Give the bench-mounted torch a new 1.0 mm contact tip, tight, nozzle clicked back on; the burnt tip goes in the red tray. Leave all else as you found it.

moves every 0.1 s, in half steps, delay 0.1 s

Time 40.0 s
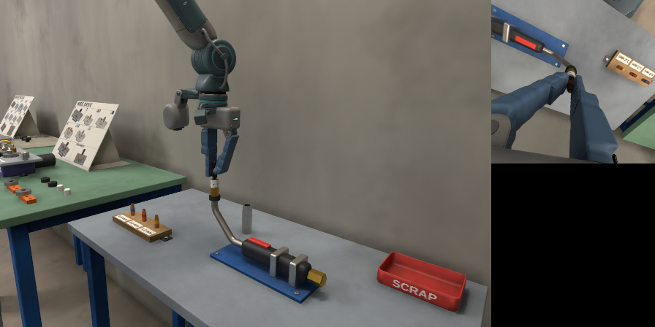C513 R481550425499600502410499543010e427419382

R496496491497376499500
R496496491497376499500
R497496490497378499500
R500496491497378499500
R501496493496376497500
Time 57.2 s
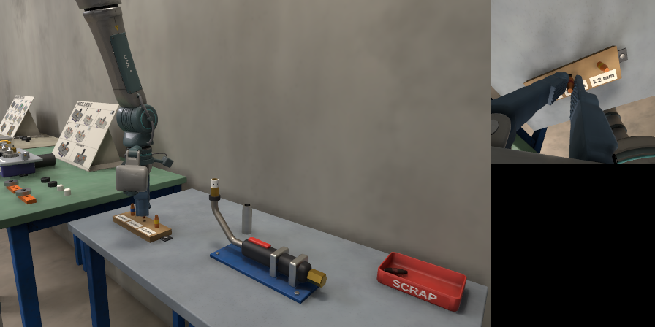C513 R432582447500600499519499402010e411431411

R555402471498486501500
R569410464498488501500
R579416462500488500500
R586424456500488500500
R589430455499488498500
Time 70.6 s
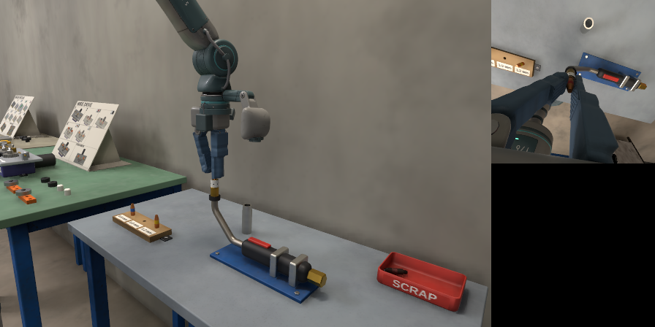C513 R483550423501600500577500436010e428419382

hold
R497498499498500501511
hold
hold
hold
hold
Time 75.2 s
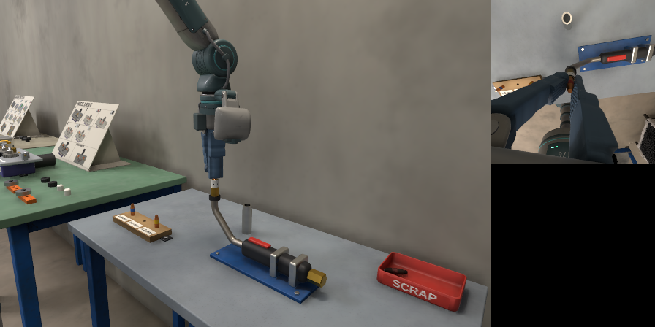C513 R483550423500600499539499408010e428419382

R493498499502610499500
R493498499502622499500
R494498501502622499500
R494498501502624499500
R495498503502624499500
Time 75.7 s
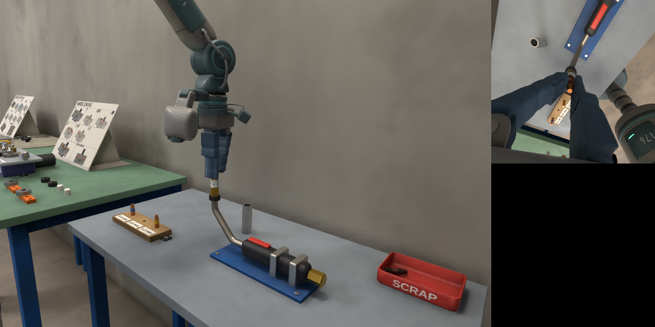C513 R482550423500600499454499411010e427419382

R495498503502624499500
R495498503502622499500
R496498502502622499500
R497498504502624499500
R499498503502624499500
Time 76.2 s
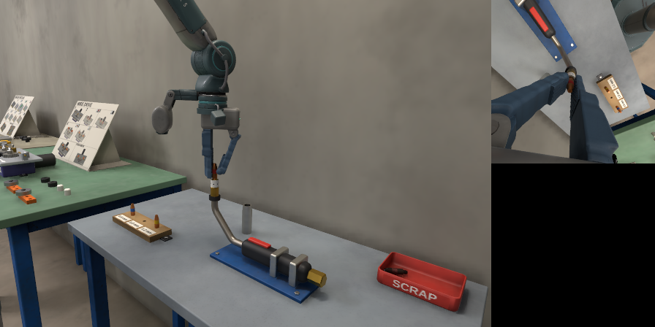C513 R481550425499600499401499515010e427419383

R499498503502622499500
R500498500501622497500
R500498500501624497500
R500498500501624497500
R500498500501624497500
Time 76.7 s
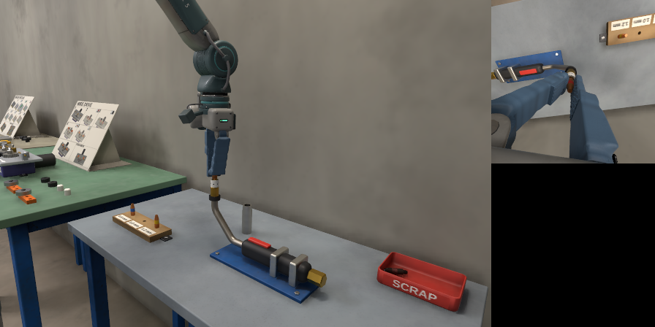C513 R482550426499600501471499596010e428420383

R501498497499624498500
R501498497499622498500
R500498496499622498500
R500498496499624498500
R498498496499624498500
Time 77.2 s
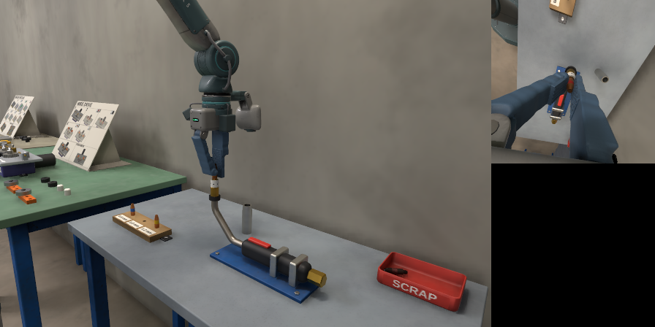C513 R483550425500600501573499568010e428420383

R497498495499622498500
R497498495500622500500
R496498495498624501500
R496498495500624500500
R496498495500596500500
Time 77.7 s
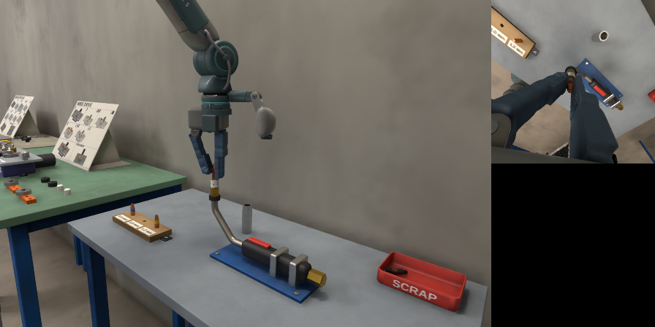C513 R483550424501600500593499463009e428419382

R497498499500548500500
R497498499500514500500
hold
hold
R498498501500498500511
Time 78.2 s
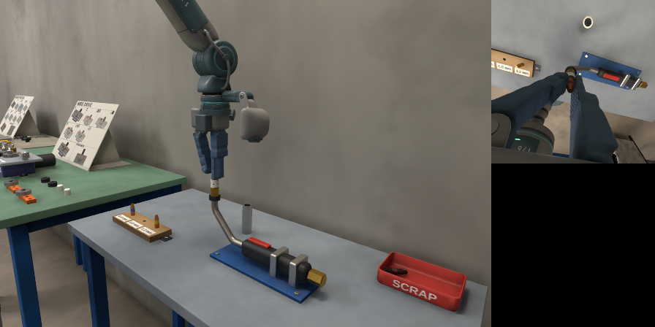C513 R483550423501600500576499435009e428419382

hold
hold
hold
R498498501500474500500
R503498501500426500500
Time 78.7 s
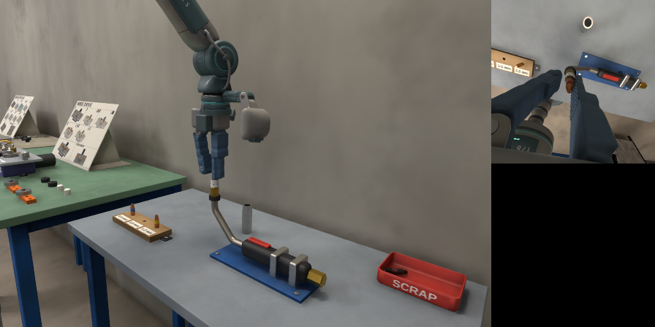C513 R483550423501600499577499437021e428419382

R504498505500390500500
R501496506498378501500
R496496506498376501500
R495498507500376500500
R495498507500378500500
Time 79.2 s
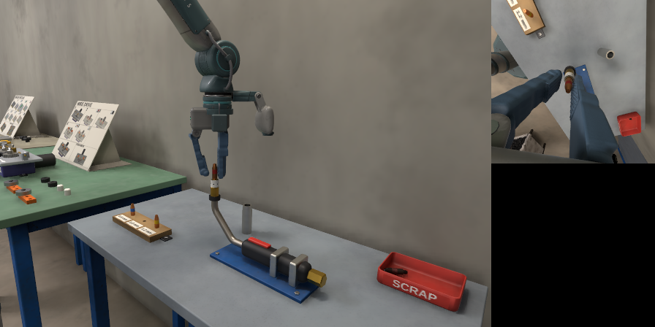C513 R484550425500600500595500531021e428420383

R494498505500378500500
R491498504500376500500
R490498503501376502500
R489496501501378502500
R490498498500378500500
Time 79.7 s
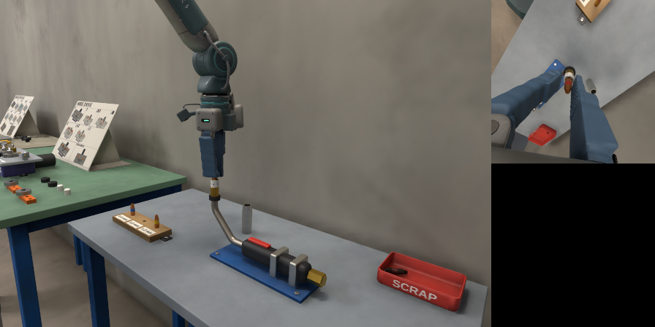C513 R483550426500600500524499597021e428420383

R489498496500378500500
R489498496498376501500
R491496495498376501500
R492496493498378501500
R495496489500378500500
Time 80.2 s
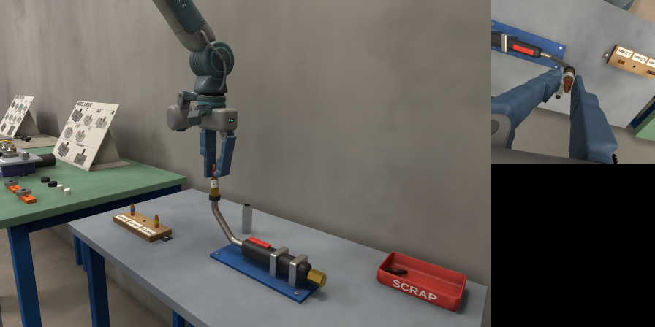C513 R480550426500600500416500555021e427419383

R497498488500378500500
R499498489498376501500
R500498491498376501500
R501498493498376501500
R503498492498378501500
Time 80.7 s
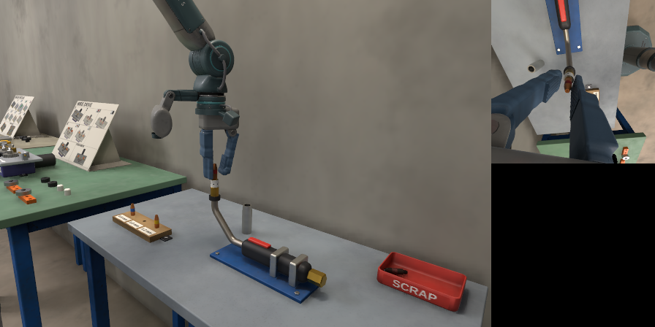C513 R480550423499600500414499448021e427418382

R505498493500378500500
R506498495500378500500
R506498499499376498500
R505496502499376498500
R504496503500404500500
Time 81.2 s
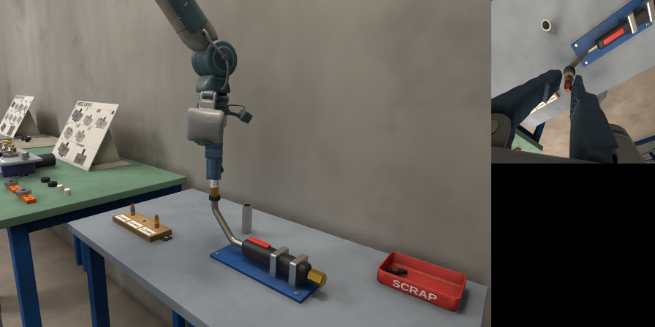C513 R482550422500600499510499400021e428419382

R501496502500452500500
hold
hold
R497498499
R497498499500500500479
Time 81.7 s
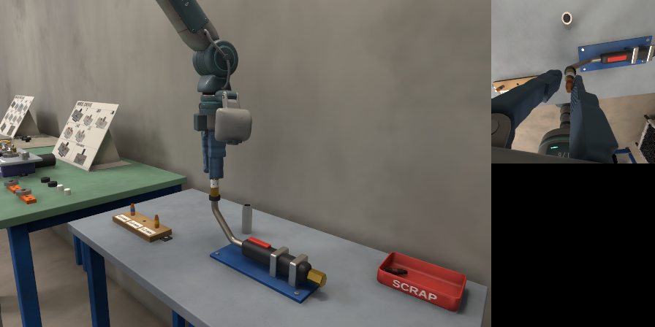C513 R483550423500600499541500409021e428419382

hold
hold
hold
hold
hold
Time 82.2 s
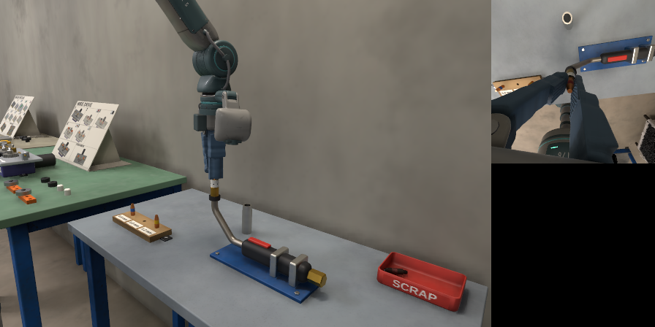C513 R483550423500600499541499409010e428419382

R499498498500528500500
R495498498502576499500
R493498499502610499500
R493498499500622500500
R494498501500622500500
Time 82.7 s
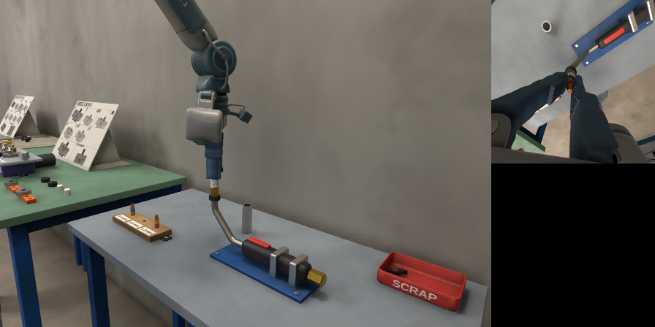C513 R482550423500600499485499401010e427419382

R494498501502622499500
R494498501502624499500
R495498503502624499500
R496498502502622499500
R496498502502622499500
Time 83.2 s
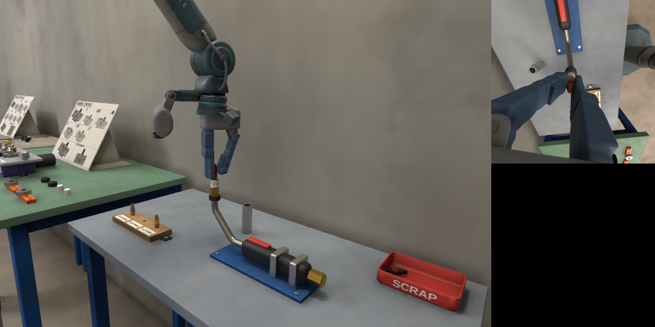C513 R481550424499600500404499471010e427419382

R497498504502624499500
R499498503502624499500
R499498503502624499500
R500498500502624499500
R500498500501624497500
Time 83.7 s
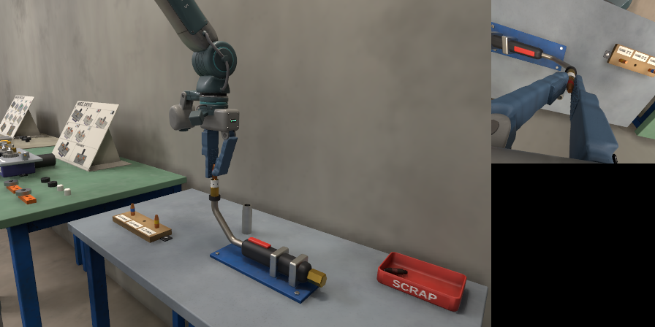C513 R482550425499600500432499574010e427419383

R500498500501622497500
R502498499501622497500
R501498497499624498500
R501498497499624498500
R500498496499624498500
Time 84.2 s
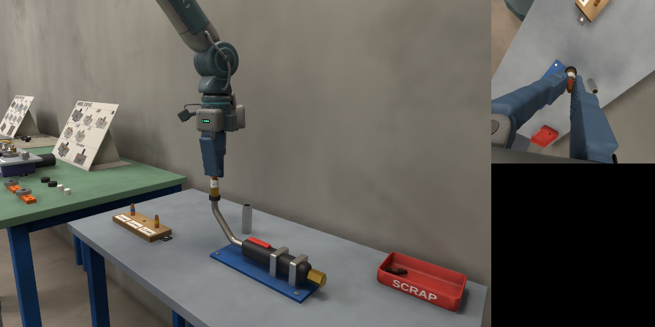C513 R483551425500600501537500593010e428420383

R500498496499622498500
R498498496499622498500
R497498495499624498500
R497498495499624498500
R496498495500622500500
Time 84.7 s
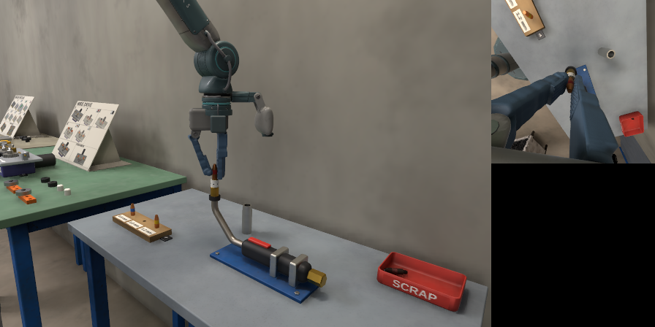C513 R484551424500600500600500507010e428420383

R496498495500622500500
R496498497500596500500
R497498499499550498500
hold
hold
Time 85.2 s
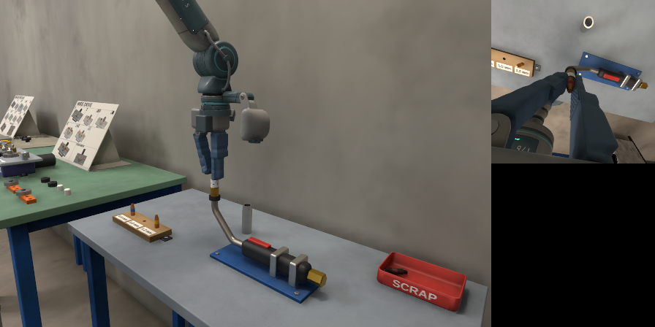C513 R483551423500600500576499435010e428420382

hold
R498498501500498500511
hold
hold
hold
R498496501500472500500
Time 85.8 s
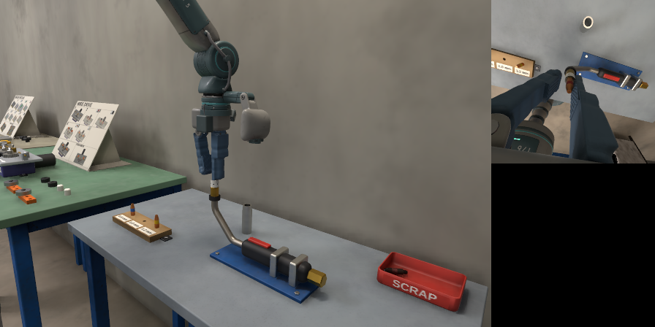C513 R483551423500600500576500435021e428420382

R503496501500426500500
R504498505500390500500
R501498506500378500500
R497498508500378500500
R496496506500378500500
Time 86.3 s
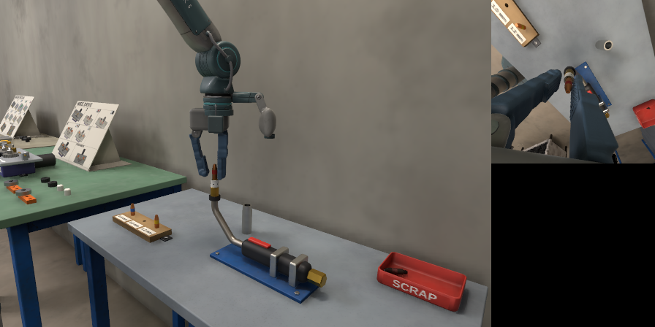C513 R484551424500600500600500508021e429420383

R495498507500378500500
R492498506500378500500
R491498504500378500500
R490496503500378500500
R489498501500378500500
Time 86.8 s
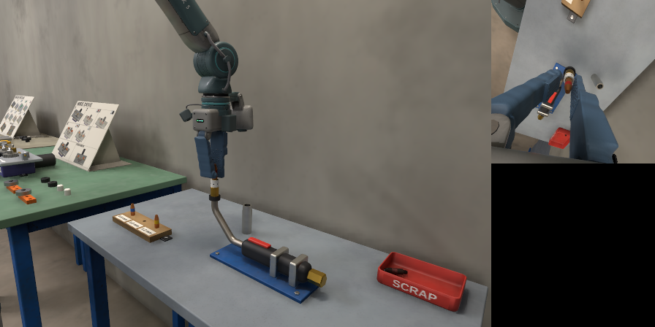C513 R483551426500600500536500593021e428420384

R488498499500378500500
R491498495501378502500
R492496493499378503500
R495496494498404501500
R496498497500452500500
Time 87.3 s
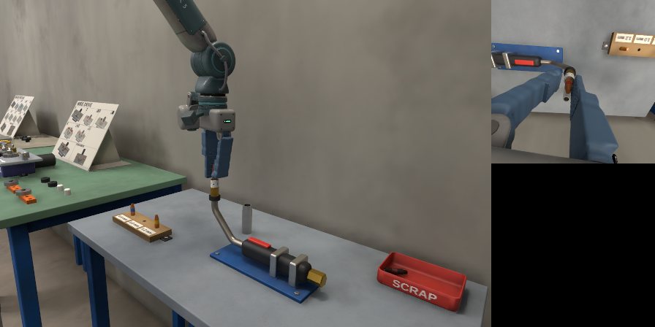C513 R481551425499600500434499575021e427419383

R497498499500488500500
R499498498500500500500
hold
hold
R497496499500500500479
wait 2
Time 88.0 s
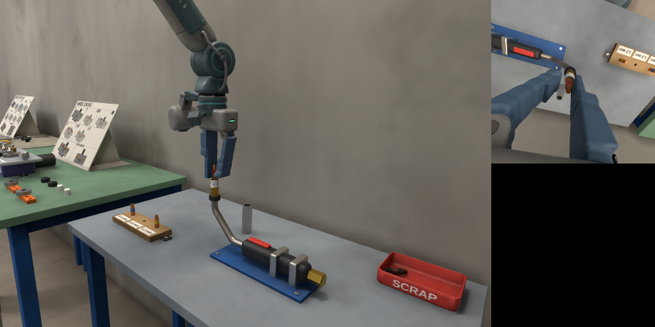C513 R481551425499600500425499566021e427419383

hold
hold
hold
R496498502500528500500
R499498503499574498500
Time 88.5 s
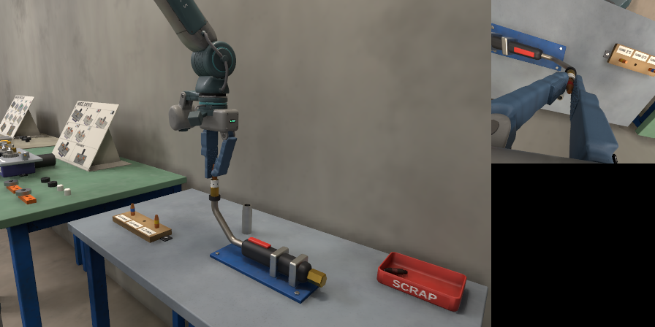C513 R481551425499600501426499567010e427419383

R501498502499610498500
R503498501500622500500
R503498501502624499500
R502498499499622498500
R504498498499622498500
